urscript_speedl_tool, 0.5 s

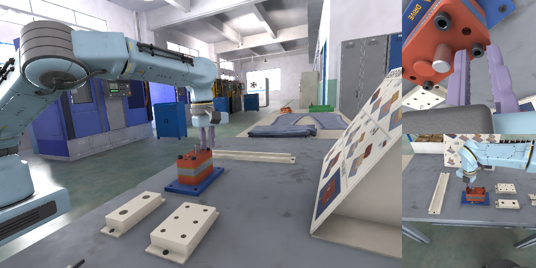R 1 139 595, 0 100 0, 85 0 52, 17. Camera 237, -1 18 98, 100 8 0

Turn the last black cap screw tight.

speedl(in_tool([-0.004, 0.004, 0.008, 0.00, 0.00, -0.75]), a=5)
rq_move(196)
